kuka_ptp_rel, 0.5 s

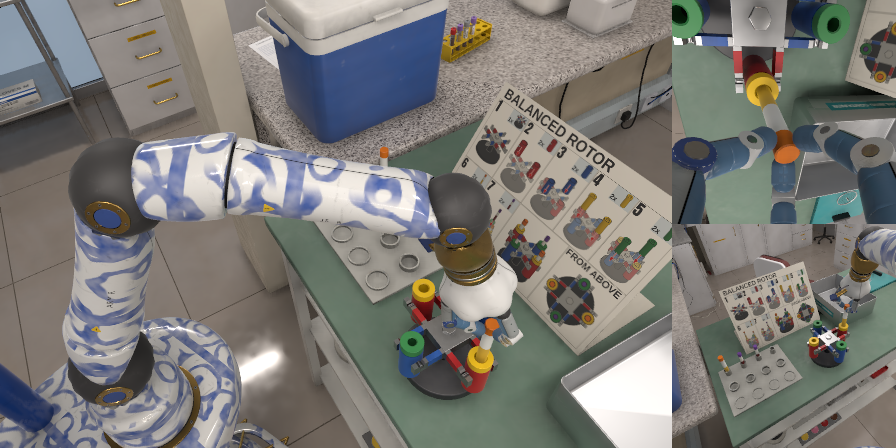R joints 35 17 -21 88 8 59 -6, 390 -409 1110, 19 -23 -95, 60 -74 30, 15, tips 0 -15 146, 14 8 146, -14 7 146. Torso joints 522. Camera 8 -484 1741, 50 43 -76, 59 -81 -7

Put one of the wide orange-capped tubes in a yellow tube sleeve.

PTP_REL {A1 0.33, A2 1.99, A3 0.61, A4 6.44, A5 1.38, A6 -8.28, A7 -1.28}
GRIP(0.5)
